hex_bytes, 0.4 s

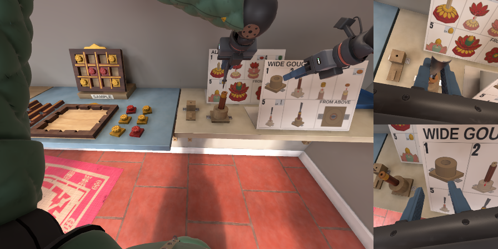R 386 169 455, -22 69 69, 95 0 30, 44. L 159 153 525, 2 72 69, 100 1 -3, 20. Base. Camera 411, 0 66 75, 100 0 0

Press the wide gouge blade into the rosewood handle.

8027FE8048008008009A87BB859816800800800FFF800800800
